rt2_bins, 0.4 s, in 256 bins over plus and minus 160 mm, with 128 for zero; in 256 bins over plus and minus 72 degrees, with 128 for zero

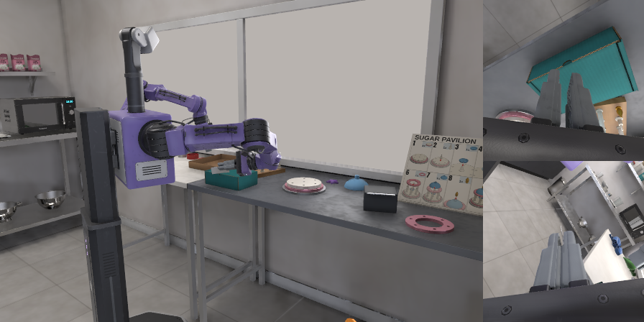R 375 -28 155, -72 68 -17, 22 45 87, 4. L 412 182 195, 19 -7 -98, 33 94 0, 12. Base. Camera -293 -1412 505, 47 86 -21, 87 -49 -2

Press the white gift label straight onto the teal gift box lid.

0 128 127 128 128 128 128 255 128 128 128 128 128 128 222 123 128 142
